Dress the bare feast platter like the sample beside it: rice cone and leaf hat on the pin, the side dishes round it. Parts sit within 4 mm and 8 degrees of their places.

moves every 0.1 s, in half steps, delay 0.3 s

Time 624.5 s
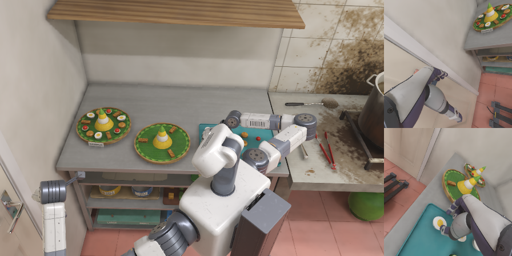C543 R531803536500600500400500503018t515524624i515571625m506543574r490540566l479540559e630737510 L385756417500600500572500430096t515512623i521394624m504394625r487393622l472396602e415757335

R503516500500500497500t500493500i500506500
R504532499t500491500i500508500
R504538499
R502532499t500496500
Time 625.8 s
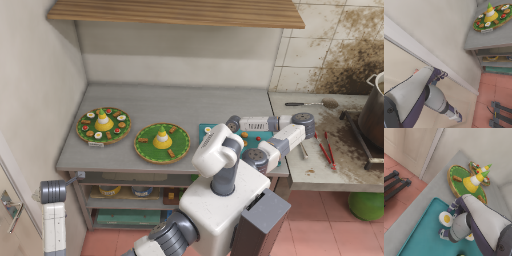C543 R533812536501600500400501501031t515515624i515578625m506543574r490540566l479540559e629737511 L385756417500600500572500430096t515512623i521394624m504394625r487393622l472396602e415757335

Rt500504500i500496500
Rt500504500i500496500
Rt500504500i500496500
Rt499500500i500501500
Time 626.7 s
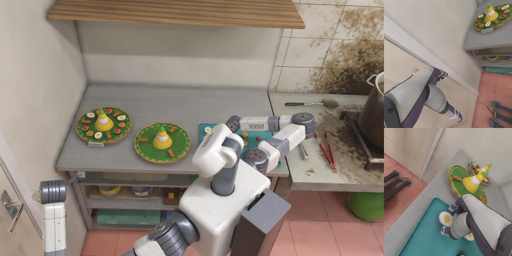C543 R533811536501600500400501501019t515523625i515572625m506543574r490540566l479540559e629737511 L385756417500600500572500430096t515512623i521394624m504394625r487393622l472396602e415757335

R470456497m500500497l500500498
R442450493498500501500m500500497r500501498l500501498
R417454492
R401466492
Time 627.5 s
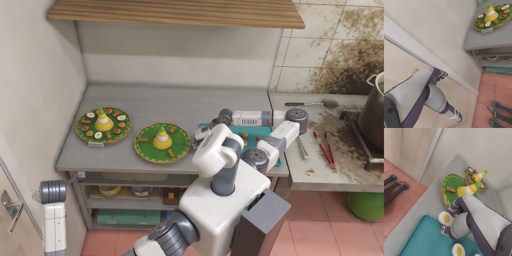C543 R518801535500600499400500501017t515525624i516570625m507543567r490541560l478541554e621736519 L385756417500600500572500430096t515512623i521394624m504394625r487393622l472396602e415757335

R390498487e395492546
R392504489
R397508490
R406510491
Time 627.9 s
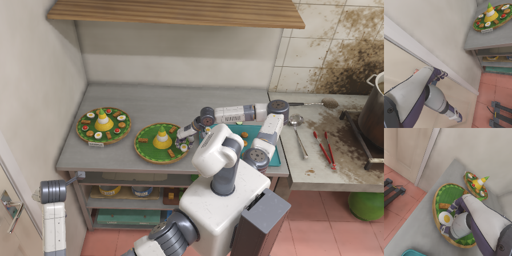C543 R497798532500600499400500501017t515525624i516570625m506544566r490541559l478540554e602734531 L385756417500600500572500430096t515512623i521394624m504394625r487393622l472396602e415756334

R430510493
R454510495
R478506497
R492502499
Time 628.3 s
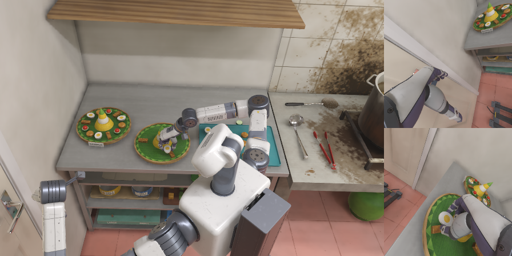C543 R477799530501600499400501501017t515525624i516570625m506544566r490541559l478540554e581734537 L384756417500600500572500430096t515512623i521394624m504394625r487393622l472396602e415756334

R498500501
hold
hold
R502514499501502502500
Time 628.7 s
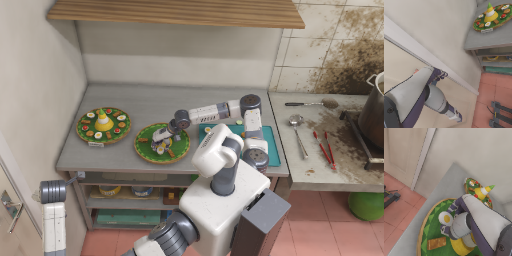C543 R470800529500600499400500501017t515525624i516570625m506544566r490541559l478540554e575735538 L385756417500600500572500430096t515512623i521394624m504394625r487393622l472396602e415756334

R503526500
R503534500502502499500
R501530502e496504501
R500522500
R500514500
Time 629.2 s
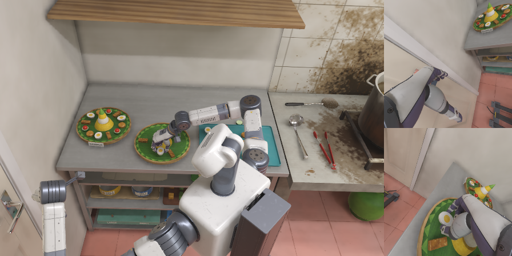C543 R470803529500600500400500502017t515525624i516570625m506544566r490541559l478540554e575736538 L385756417500600500572500430096t515512623i521394624m504394625r487393622l472396602e415756334

R500508500
R500504500
hold
hold
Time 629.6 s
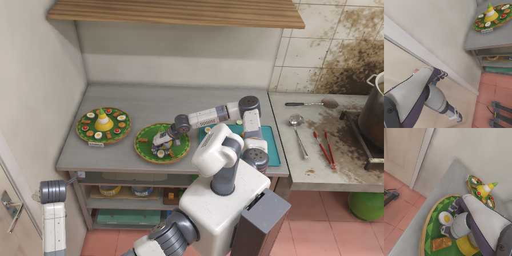C543 R471807529500600500400500503017t515525624i516570625m506544566r490541559l478540554e574737538 L385756417500600500572500430096t515512623i521394624m504394625r487393622l472396602e415756334

hold
Rt501502500i500498500
Rt499500500i500499500
Rt500498500i500502500
Rt500496500i500504500
Rt500491500i500508500m500500502r500500502l500500501
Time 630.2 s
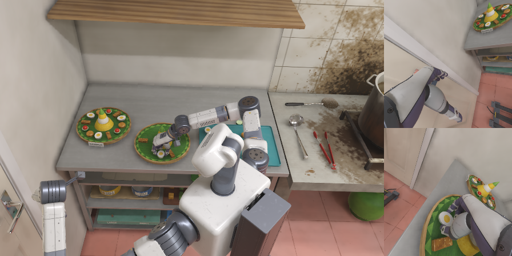C543 R471808529500600500400500503017t515525624i516570625m506544566r490541559l478540554e574737538 L385756417500600500572500430096t515512623i521394624m504394625r487393622l472396602e415756334

Rm500499505l500500503
Rm500500505
Rm500500505r500500502l500500503
hold
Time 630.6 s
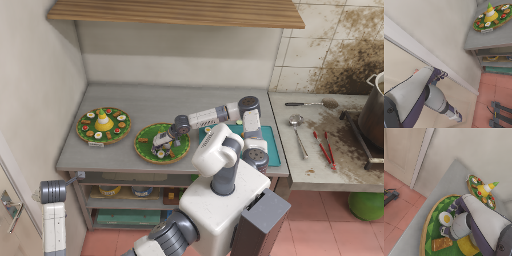C543 R471808529500600500400500503024t515520624i515574625m506544567r490541560l478540554e574737538 L385756417500600500572500430096t515512623i521394624m504394625r487393622l472396602e415756334

Rm500500502r500500502
R500492500m500500501r500500502l501500501
R500476500498500501500
R511456504m500500501r500500502
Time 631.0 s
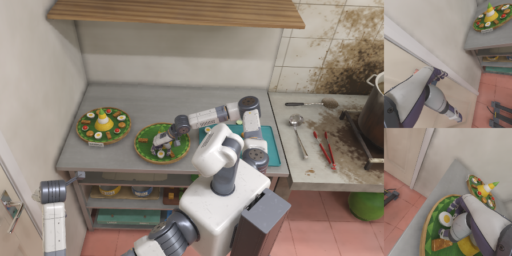C543 R471808529500600500400500503031t515515624i515579625m506544573r490541562l478540557e574737538 L385756417500600500572500430096t515512623i521394624m504394625r487393622l472396602e415756334

R534442515r500499501l500499501
R562446529r500499501
R587466540r500499501
R605488546
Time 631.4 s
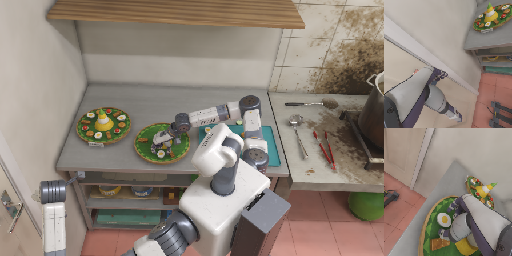C543 R471804530500600500400500503032t515515624i515579625m506544574r490541564l479540558e575736538 L384756417500600500572500430096t515512623i521394624m504394625r487393622l472396602e415756334

R610500550500498500500l501500501
R611506552
R610510550
R608512551
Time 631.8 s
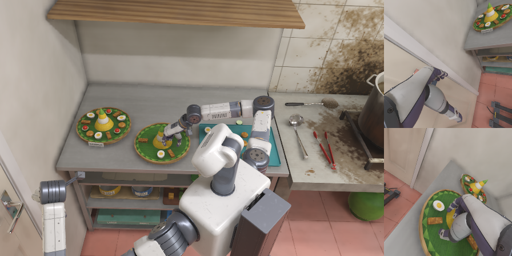C543 R486796537500600500400500503032t515515624i515579625m506544574r490540566l478539559e591734535 L385756417500600500572500430096t515512623i521394624m504394625r487393622l472396602e415756334

R607514550
R606518548
R603520548499498498500
R586520541
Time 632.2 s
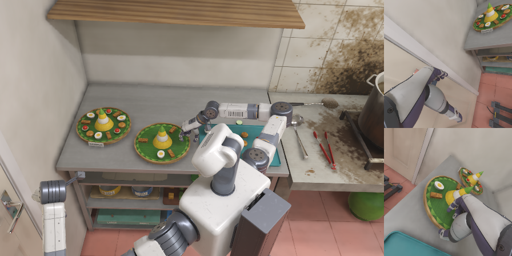C543 R508798547499600500400499502032t515515624i515579625m506544574r490540566l479539560e610736527 L385756417500600500572500430096t515512623i521394624m504394625r487393622l472396602e415756334

R563516530
R536512518
R516504508
R504502502
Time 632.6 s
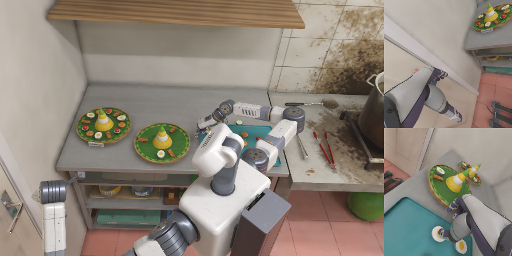C543 R527801556499600499400499501032t515515624i515579625m506544574r490540566l479539560e621736519 L385756417500600500572500430096t515512623i521394624m504394625r487393622l472396602e415756334

hold
hold
R503516500502500499500
R504532499
R504540499
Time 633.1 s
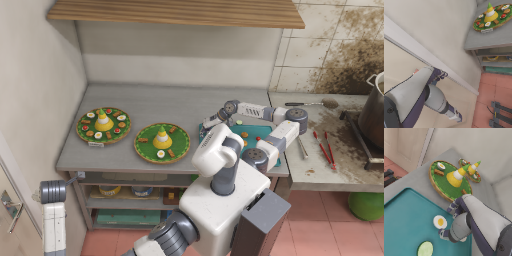C543 R532803558500600499400500501032t515515624i515579625m506544574r490540566l479539560e622736517 L385756417500600500572500430096t515512623i521394624m504394625r487393622l472396602e415756334

R503534500
R500526500
R500516500
R500508500
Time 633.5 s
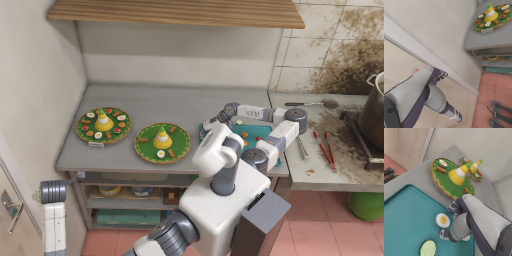C543 R533808558500600500400500501032t515515624i515579625m506544574r490540566l479539560e622736518 L385756417500600500572500430096t515512623i521394624m504394625r487393622l472396602e415756334

hold
hold
hold
Rt500505500i500495500
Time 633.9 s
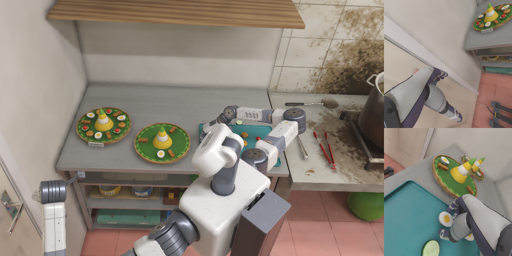C543 R533811558500600500400500501032t515515624i515579625m506544574r490540566l479539560e621737519 L385756417500600500572500430096t515512623i521394624m504394625r487393622l472396602e415756334

hold
Rt500505500
Rt500504500i500496500
Rt500504500i500496500
Rt500504500i500496500
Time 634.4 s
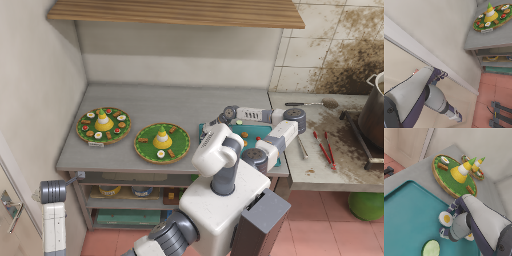C543 R533812558500600500400500501027t515518624i515575625m506544574r490540566l479539560e621737519 L385756417500600500572500430096t515512623i521394624m504394625r487393622l472396602e415756334

Rt500504500i500496500
Rt500505500i500496500
Rt500502500i500499500
Rt500505499i500495499m500500498r500500498l500500498
R500494500m500500497r500500497
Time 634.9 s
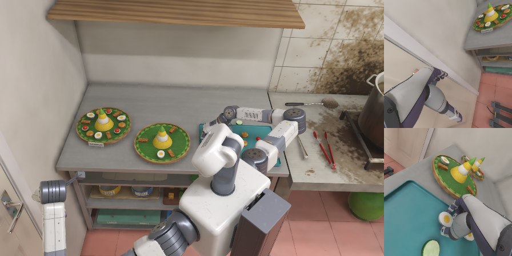C543 R533812558500600500400500501019t515523625i515570625m506544574r490540566l479539560e621737519 L385756417500600500572500430096t515512623i521394624m504394625r487393622l472396602e415756334

R500482500t500507499i500493499m500500497l500500497
R492468503500506500500t500506499m500500497r500500497
R482460503500514500500m500500497r500500497l500500498
R470462507500524500500m500500497l500500498
R462468509500532500500
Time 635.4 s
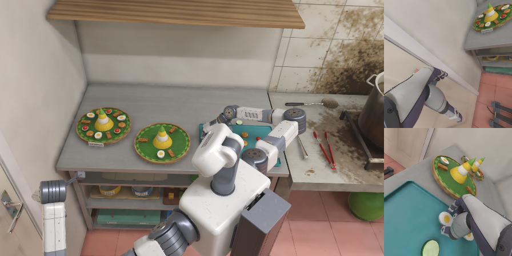C543 R533810558500600500400500501018t515524625i515569625m507544572r490540564l479539558e621737518 L385756417500600500572500430096t515512623i521394624m504394625r487393622l472396602e415756334

R456474511500536500500m500500497r499501498l500501498
R453478510500536500500
R451482512500538500500
R450488510500538500500
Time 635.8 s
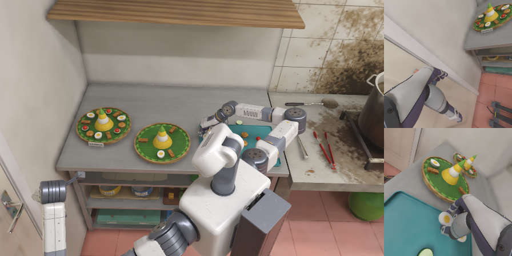C543 R528803559500600500401500515017t515524625i515569626m507544568r491540561l479539555e621736519 L385756417500600500572500430096t515512623i521394624m504394625r487393622l472396602e415756334

R448490511500538500500
R448492511500538500500
R450494513500538500500
R448496511500538500500
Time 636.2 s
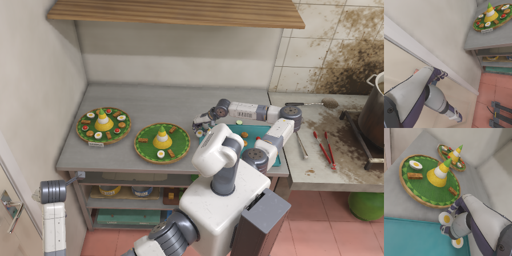C543 R519800561501600500408501539017t515524625i515569626m507544566r490541559l478541554e616737523 L385756417500600500572500430096t515512623i521394624m504394625r487393622l472396602e415756334

R448498511501538502500
R448500511501538502500e442500529
R450504513500538500500e440498527
R450506513500538500500
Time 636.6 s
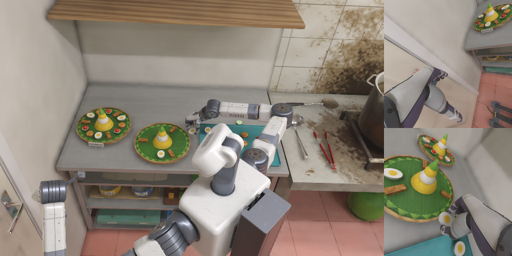C543 R509798564501600500421501561017t515524625i515569626m507544566r490541559l478541554e607737528 L385756417500600500572500430096t515512623i521394624m504394625r487393622l472396602e415756334

R454508512500534500500
R462510509500528500500
R475508506500520500500
R487504502500512500500
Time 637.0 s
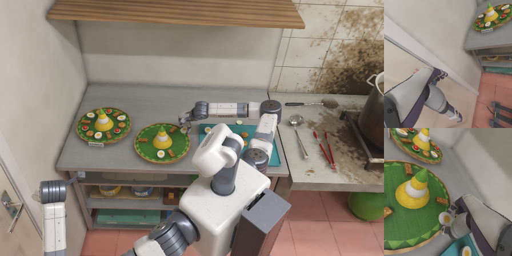C543 R500799566500600500436500577017t515524625i515569626m507544566r490541559l478541554e595738533 L385756417500600500572500430096t515512623i521394624m504394625r487393622l472396602e415756334

hold
hold
hold
R499514498
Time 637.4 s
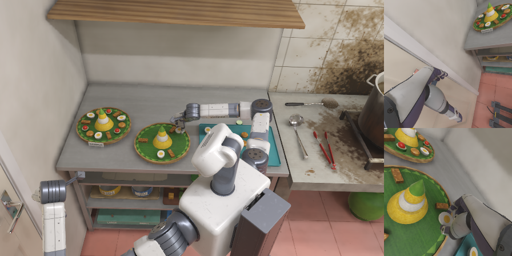C543 R493800567500600499451501587017t515524625i515569626m507544566r490541559l478541554e587739536 L384756417500600500572500430096t515512623i521394624m504394625r487393622l472396602e415756334

R497528500502498499500
R499536498
R500530500
R500522500
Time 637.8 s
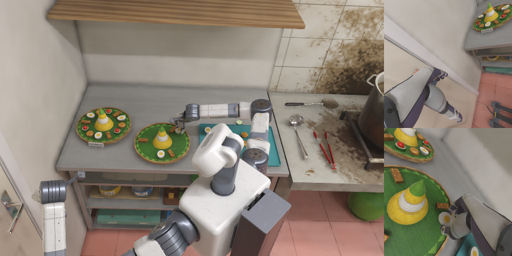C543 R493802567500600499452501588017t515524625i515569626m507544566r490541559l478541554e587739536 L385756417500600500572500430096t515512623i521394624m504394625r487393622l472396602e415756334

R500516500
hold
hold
hold
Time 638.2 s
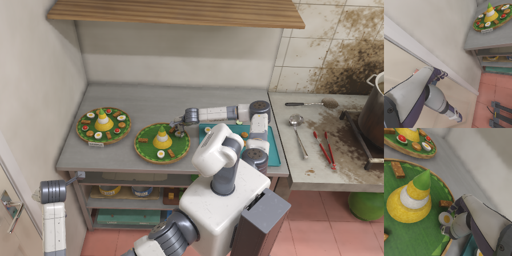C543 R492807567501600500451500587017t515524625i515569626m507544566r490541559l478541554e586741536 L385756417500600500572500430096t515512623i521394624m504394625r487393622l472396602e415756334

R500500500t499504499i501495499
Rt500501500i501498500
Rt500499500i500501500
Rt501497500i500504500
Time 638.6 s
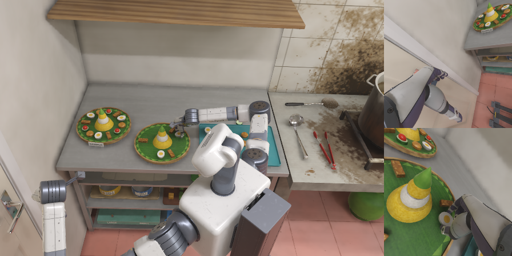C543 R492808567501600500451500587017t515524625i515569626m507544566r490541559l478541554e586742536 L385756417500600500572500430096t515512623i521394624m504394625r487393622l472396602e415756334

Rt500495500i499505500
Rt500491500i500509500m500500504r500500502l500500502
Rt500493500i500507500m500500506r500499504
Ri500504500
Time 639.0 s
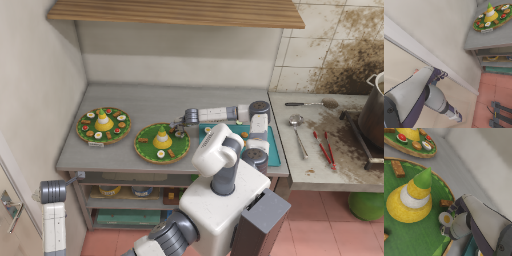C543 R492808567501600500451500587021t515522625i515572626m507544566r490541559l478541554e586742536 L385756417500600500572500430096t515512623i521394624m504394625r487393622l472396602e415756334

Rt500499500m500500504r500500504l500500502
Rr500500502
R500498500m500500502r500500502l500500502
R500488500r500500502
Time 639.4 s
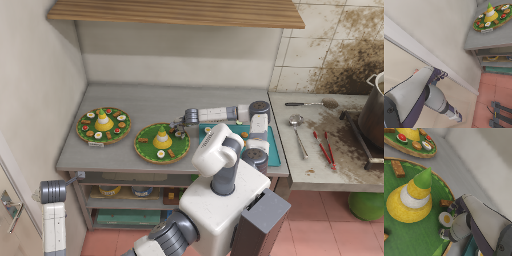C543 R492808567501600500451500587032t515515625i515579626m507544572r490540563l478540556e586742536 L385756417500600500572500430096t515512623i521394624m504394625r487393622l472396602e415756334

R503474500498498501500
R512464503500492503500
R524464509500482503500l501499501
R537474512500472500500
R544482515500466500500
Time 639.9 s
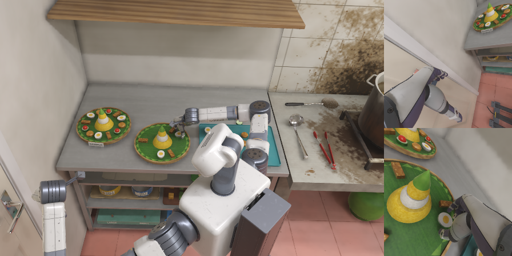C543 R493806567500600500451500587032t515515625i515579626m507544574r490540566l478540558e586741536 L385756417500600500572500430096t515512623i521394624m504394625r487393622l472396602e415756334

R549490516500464500500
R550494517500462500500
R550498517500462500500
R550498517500462500500
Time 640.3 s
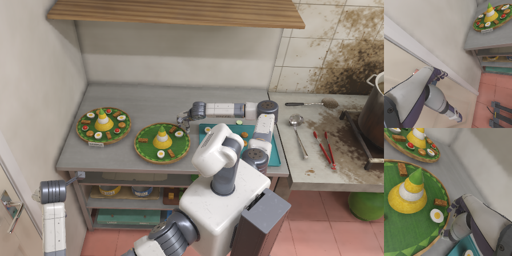C543 R498801569500600500440500580032t515515625i515579626m507544574r490540566l479540559e595739533 L385756417500600500572500430096t515512623i521394624m504394625r487393622l472396602e415756334

R549500516500462500500
R550502517500462500500
R550504517500462500500
R550504517500462500500
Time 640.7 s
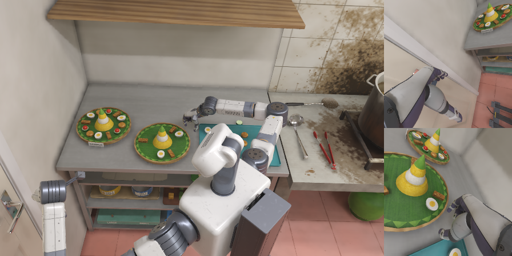C543 R508800572500600500420500560032t515515625i515579626m507544574r490540566l479540559e605738529 L385756417500600500572500430096t515512623i521394624m504394625r487393622l472396602e415756334

R549506516500462500500
R549508516500462500500
R549510516500462500500
R548510517500464500500
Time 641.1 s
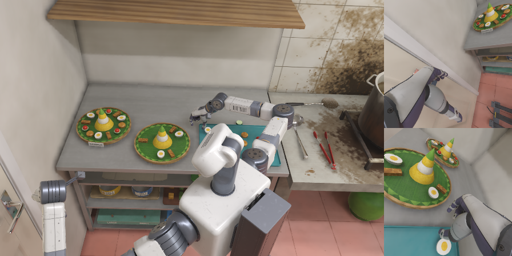C543 R518800576500600500407500538032t515515625i515579626m507544574r490540566l479540559e610738526 L385756417500600500572500430096t515512623i521394624m504394625r487393622l472396602e415756334

R540510513500468500500
R530510510500474500500
R519506506500484500500
R510504503
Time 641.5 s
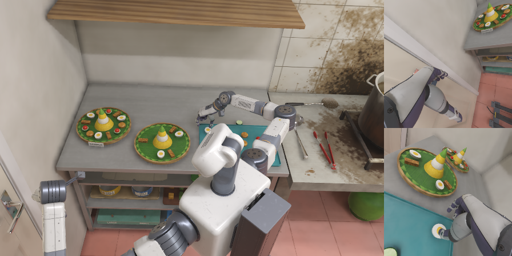C543 R528802579500600499401500514032t515515625i515579626m507544574r490540566l479540559e612738525 L385756417500600500572500430096t515512623i521394624m504394625r487393622l472396602e415756334

R503502500502498499500
hold
R500500500
hold
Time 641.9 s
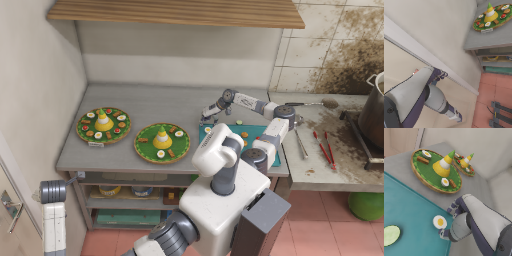C543 R532803580500600499400500502032t515515625i515579626m507544574r490540566l479540559e611739526 L385756417500600500572500430096t515512623i521394624m504394625r487393622l472396602e415756334

hold
R502516499
R502532499497500500500e494498505
R502538499
R501530502500500500500
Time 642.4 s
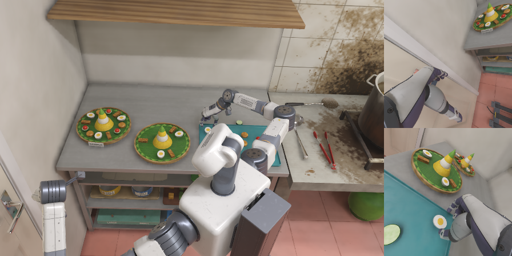C543 R532803580500600500400500501032t515515625i515579626m507544574r490540566l479540559e611739526 L385756417500600500572500430096t515512623i521394624m504394625r487393622l472396602e415756334

R502524499
R502518499
R500510500
hold
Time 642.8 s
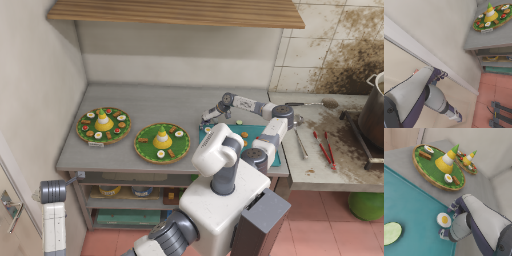C543 R533810580500600499400500501032t515515625i515579626m507544574r490540566l479540559e610739526 L385756417500600500572500430096t515512623i521394624m504394625r487393622l472396602e415756334

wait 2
Rt500505500i500494500
hold
Rt500505500i500494500
Rt500505500i500493500
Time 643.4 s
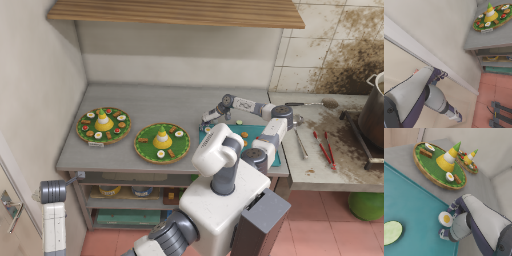C543 R533811580500600499400500501032t515515625i515579626m507544574r490540566l479540559e610740527 L385756417500600500572500430096t515512623i521394624m504394625r487393622l472396602e415756334

Rt500505500i500493500
Rt500505500i500493500
Rt500501499i500497499
Rt500505499i501494499m499500499r500500499
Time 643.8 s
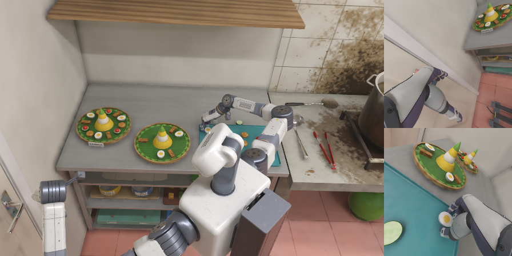C543 R533811580500600499400500501023t515520625i515572626m507544574r490540566l479540559e610740527 L385756417500600500572500430096t515512623i521394624m504394625r487393622l472396602e415756334

Rt500507498i501493498m500500497r500500497l500500498
hold
R498492501t501507499m500500497r500500497l501500497
R497478502m500500497r500500497
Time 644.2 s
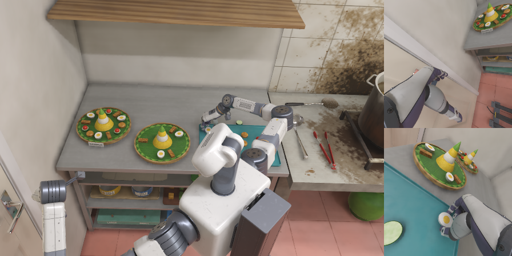C543 R533811580500600499400500501019t515522624i515567626m506544573r490540566l479540559e610740527 L385756417500600500572500430096t515512623i521394624m504394625r487393622l472396602e415756334

R488466507500506500500m500500497r500500497l501501498
R475464514500514500500
R460468517500524500500m500500497r500501498l500501498
R452476516502534499500
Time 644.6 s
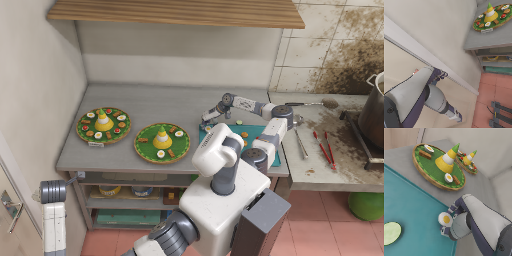C543 R532809581500600499400500502018t515523624i515567625m507544570r490540562l479540556e610739527 L385756417500600500572500430096t515512623i521394624m504394625r487393622l472396602e415756334

R447480512502540499500
R446482508500542500500
R444484505500542500500r500501499
R444488502500540500500
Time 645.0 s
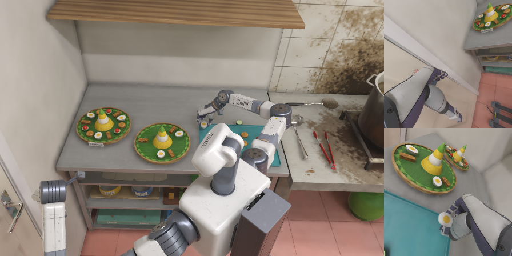C543 R526804583501600499401501516018t515523624i515567625m507544567r490540560l479541554e608739528 L385756417500600500572500430096t515512623i521394624m504394625r487393622l472396602e415756334

R442490499501540502500
R440490497501542502500e468488517
R442492496500542500500
R444492495500542500500
